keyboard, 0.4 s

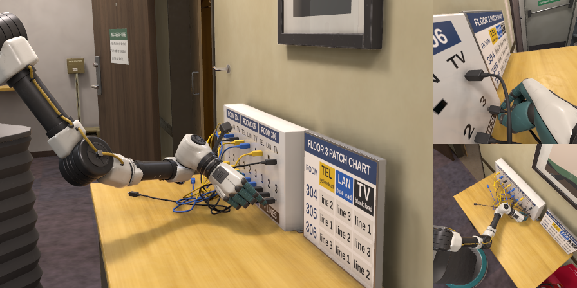R 102 429 1444, 74 66 12, 16 -1 -99, 0, tips 13 37 124, 16 59 125, 6 44 73, -10 40 65, -22 39 58. Base. Camera 496, 0 19 98, 100 2 0

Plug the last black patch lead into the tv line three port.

> d8 w4 thumb 1 0 0 ring 0 1 -1 little 0 0 -1
